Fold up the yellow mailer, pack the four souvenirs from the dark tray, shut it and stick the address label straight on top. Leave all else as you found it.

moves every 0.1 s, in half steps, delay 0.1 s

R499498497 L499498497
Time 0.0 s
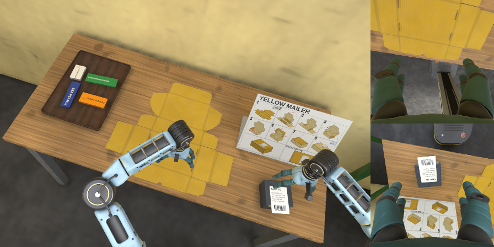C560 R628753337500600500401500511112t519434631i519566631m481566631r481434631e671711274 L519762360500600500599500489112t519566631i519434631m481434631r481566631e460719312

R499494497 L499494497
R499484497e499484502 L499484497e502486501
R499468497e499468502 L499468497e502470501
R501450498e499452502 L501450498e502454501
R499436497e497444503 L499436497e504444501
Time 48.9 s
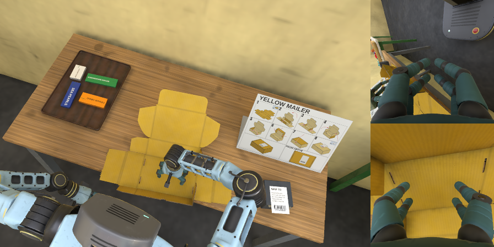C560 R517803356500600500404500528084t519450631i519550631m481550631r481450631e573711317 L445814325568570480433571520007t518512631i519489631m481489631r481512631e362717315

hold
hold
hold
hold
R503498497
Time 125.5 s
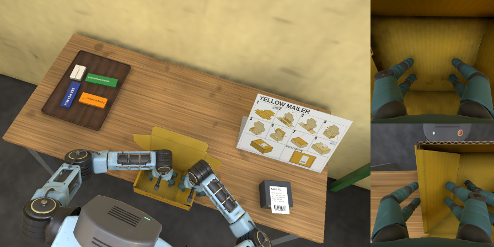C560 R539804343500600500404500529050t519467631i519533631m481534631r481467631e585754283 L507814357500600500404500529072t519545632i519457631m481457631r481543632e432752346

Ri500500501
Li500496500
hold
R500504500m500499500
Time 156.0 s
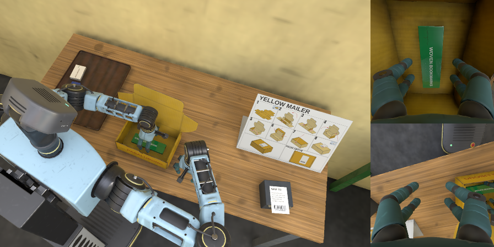C560 R532776352500600500414500551050t519467631i519533631m481533631r481467631e539703277 L490804398501600500465500406075t518546631i519455631m481455631r481546631e414750414

L427404517
L386438535e410484568
L355468547e377484575
L340488554e356484567
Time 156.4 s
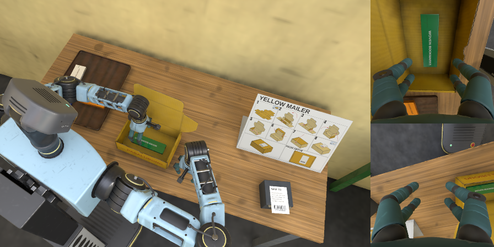C560 R532776352500600500414500551050t519467631i519533631m481533631r481467631e539703277 L478789401501600500465501406075t518546631i519454631m481455631r481546631e407747421

L335496557e346488550
L336500559e337484534
L340500565
L348502577
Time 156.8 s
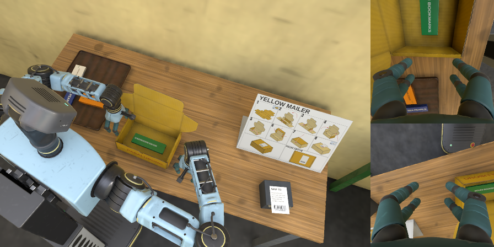C560 R532776352500600500414500551050t519467631i519533631m481533631r481467631e539703277 L452788410502600500465501406075t518546631i519454631m481455631r481546631e382745431

L358502596
L373502614499498504500
L389504629499494502500
L406506640501488503500
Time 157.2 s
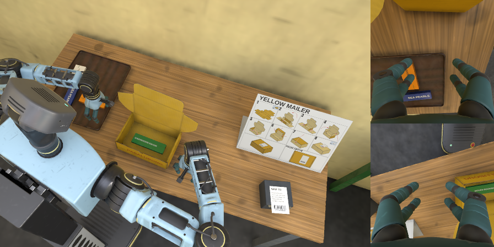C560 R532776352500600500414500551050t519467631i519533631m481533631r481467631e539703277 L430788425501600500466500406075t518546631i519454631m481455631r481546631e356738430

L423510646501480503500
L442526628501480503500
L462548588502484501500
L480554546
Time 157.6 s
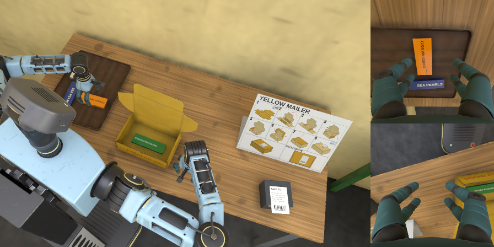C560 R532776352500600500414500551050t519467631i519533631m481533631r481467631e539703277 L418791447500600499475499403075t518546631i519454631m481455631r481546631e344732427

L491540518
hold
hold
L499502497
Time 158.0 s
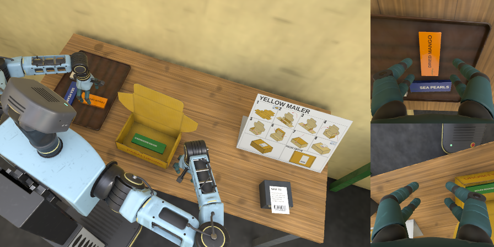C560 R532775352500600500414500551050t519467631i519533631m481533631r481467631e539703277 L416797451500600500477500403075t518546631i519454631m481455631r481546631e344733426

hold
L499500497
hold
L502518501t500497500i500504500m500504500r500496500
L509552505t500492500i500512500m500512500r500488500
L512578507500502500500t500496500i500506500m500505500r500494500
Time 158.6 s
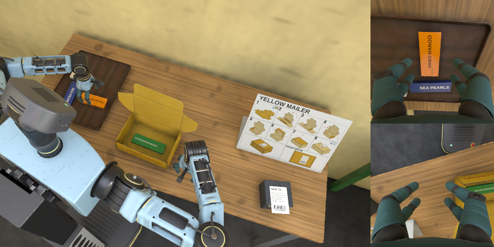C560 R532776352500600500414500551050t519467631i519533631m481533631r481467631e539703277 L416798451500600500477500403075t518545631i519455631m481455631r481545631e344733426

L510582506t500501500i500499500m500499500r500501500
L504564501t500503500
L501538498
hold
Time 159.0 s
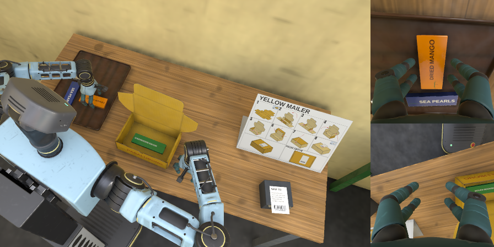C560 R532776352500600500414500551050t519467631i519533631m481533631r481467631e539703277 L418810452500600500476499403068t518543631i519459631m481459631r481541631e348739426

hold
L498500499
hold
hold
hold
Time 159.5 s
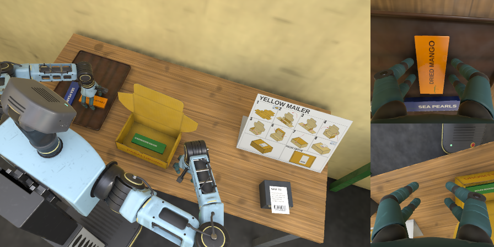C560 R532776352500600500414500551050t519467631i519533631m481533631r481467631e539703277 L418812452500600500476500403070t518543631i519457631m481457631r481543631e348739426

Lt500488500i500512500m500512500r500488500
hold
Lt500488500i500512500m500512500r500488500
Lt500499500i500502500m500502500r500498500
Lt500495499i500509499m500509499r500491499
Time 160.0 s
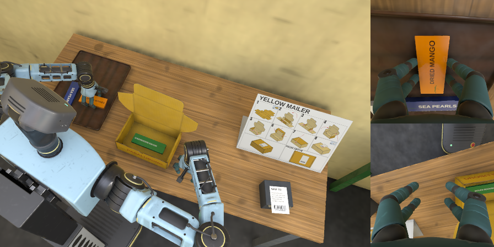C560 R532776352500600500414500551050t519467631i519533631m481533631r481467631e539703277 L418812452500600500476500403051t519533631i519466631m481466631r481534631e348739426

Lt500489497i500518496m500518496r500483496
Lt500486497i500522495m500522495r500479495
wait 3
L498462499
L499424497
L502388490500502500500
L507380471500504500500
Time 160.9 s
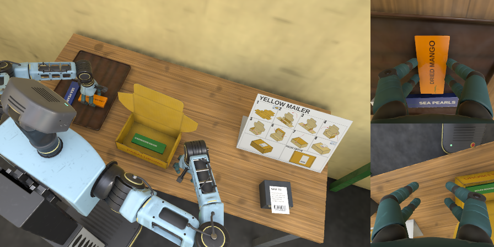C560 R532776352500600500414500551050t519467631i519533631m481533631r481467631e539703277 L418808452500600500477500403050t519532631i519467631m481467631r481533631e347738426

L517398427500512500500
L532428384499518502500
L552460353499518502500e536514512
L575478344497514501500
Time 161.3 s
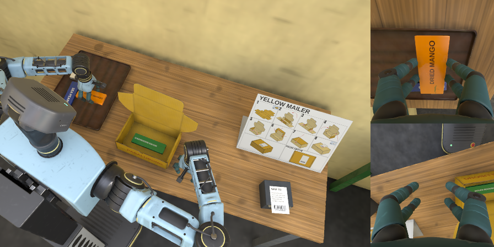C560 R532776352500600500414500551050t519467631i519533631m481533631r481467631e539703277 L420791444500600501472501404049t519532631i519467631m481467631r481533631e345734427

L597488353
L615492368
L627496392498502499500
L634496412
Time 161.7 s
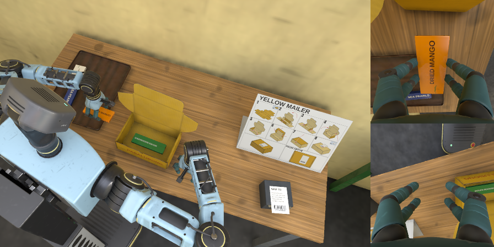C560 R532776352500600500414500551050t519467631i519533631m481533631r481467631e539703278 L435788420500600500466500406049t519532631i519467631m481467631r481533631e360740430

L639496429
L640498438e655510480
L642498443
L640500447
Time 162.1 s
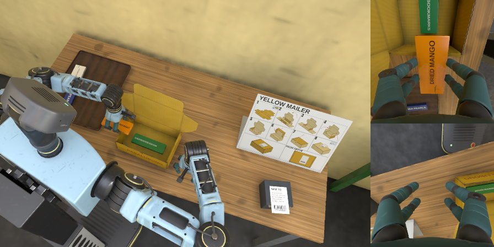C560 R532776352500600500414500551050t519467631i519533631m481533631r481467631e539703277 L458788408499600500466499406049t519532631i519467631m481467631r481533631e386746429

L639504450
L631516454
L600550468
L565582486
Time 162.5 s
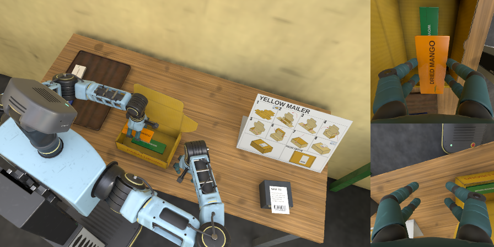C560 R532776352500600500414500551050t519467631i519533631m481533631r481467631e539703277 L481789400498600500466499406049t519532631i519467631m481467631r481533631e409745422

L532596501
L510590506
L500572506
L497556503
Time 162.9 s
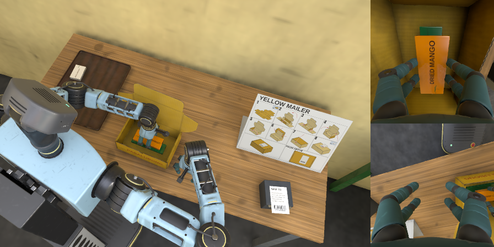C560 R532776352500600500414500551050t519467631i519533631m481533631r481467631e539703277 L490803398499600500466499406049t519532631i519467631m481467631r481533631e415748415

L497534503
hold
hold
hold
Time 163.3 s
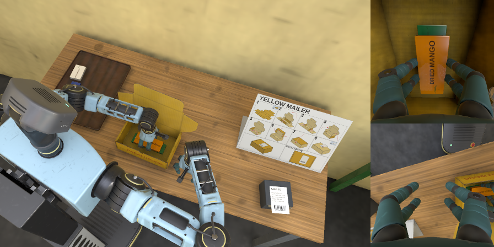C560 R532776352500600500414500551050t519467631i519533631m481533631r481467631e539703277 L490810398500600500466500406049t519532631i519467631m481467631r481533631e415750413

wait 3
Lt500494499i500511498m500511498r500490498
Lt500499500i500499500m500499500r500499500
L498498499t500502500i500498500m500498500r500502500
Lt500504500i500496500m500496500r500504500
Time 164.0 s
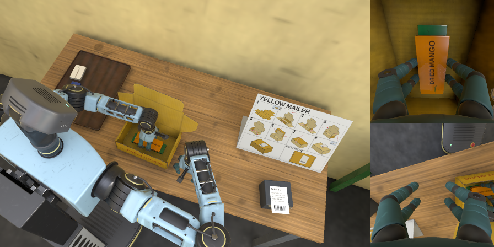C560 R532776352500600500414500551050t519467631i519533631m481533631r481467631e539703277 L490810399500600500466500406052t519533631i519465631m481465631r481533631e415750414

Lt500511500i500491500m500491500r500511500
Lt500511500i500491500m500491500
Lt500507500i500493500m500493500r500507500
Li500497500m500497500
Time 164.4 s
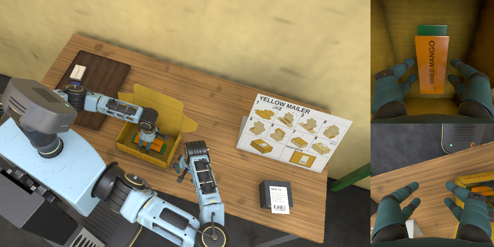C560 R532776352500600500414500551050t519467631i519533631m481533631r481467631e539703277 L490810399500600500466500406070t519543631i519458631m481458631r481542631e415750413

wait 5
L498496499
L496476499e503486508
L496440494
L485404494
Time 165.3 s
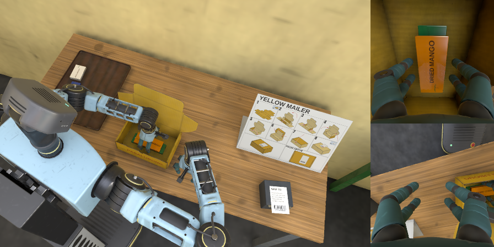C560 R532776352500600500414500551050t519467631i519533631m481533631r481467631e539703277 L490808398500600500466500406072t518544631i519456631m481456631r481543631e415750414

L471380497
L438390511
L394426530
L356464546e379504563
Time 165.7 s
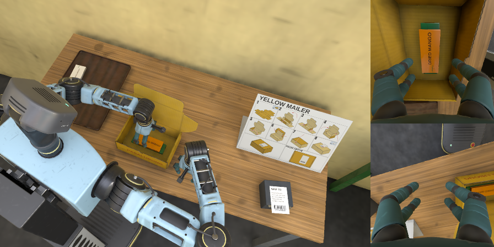C560 R532776352500600500414500551050t519467631i519533631m481533631r481467631e539703277 L484791399501600500465500406072t519544631i519456631m481456631r481544631e412745419

L335486557e350504560
L327496560
L326498562
L332500570
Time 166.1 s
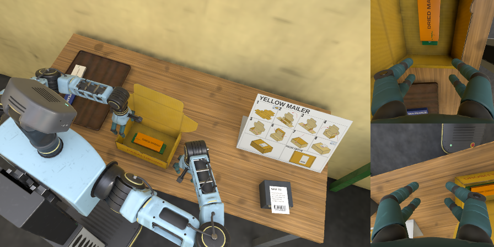C560 R532776352500600500414500551050t519467631i519533631m481533631r481467631e539703277 L459788407502600500465501406072t519544631i519456631m481456631r481544631e389746429

L341500585
L352502602500506504500
L361504618500514504500
L371504620501534503500
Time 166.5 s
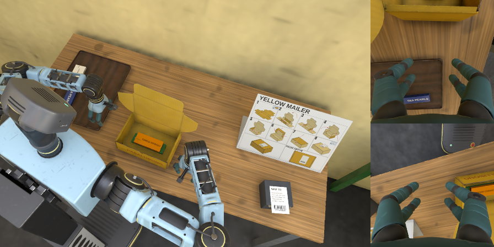C560 R532776352500600500414500551050t519467631i519533631m481533631r481467631e539703277 L434788421501600500464500407072t518544631i519456631m481456631r481544631e361741430

L375504613501562503500
L384502597501588503500
L389502584501604503500
L394502575500610500500
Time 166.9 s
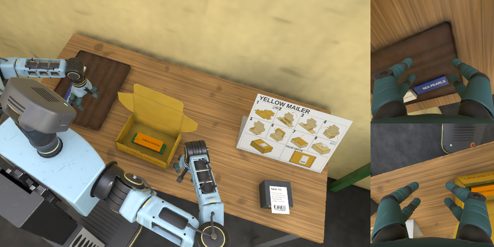C560 R532776352500600500414500551050t519467631i519533631m481533631r481467631e539703277 L414789439500600500434500425072t518544631i519456631m481456631r481544631e340730425

L398504570500612500500
L401504569500614500500
L401504567502614501500
L416518558502598501500
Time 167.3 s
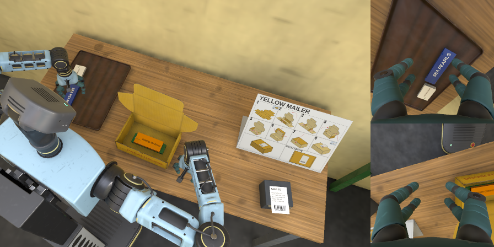C560 R532776352500600500414500551050t519467631i519533631m481533631r481467631e539703277 L397790450501600499402500478072t518544631i519456631m481456631r481544631e330721419

L437544540502568501500
L464552522501538503500
L484540509
L496518500502506501500
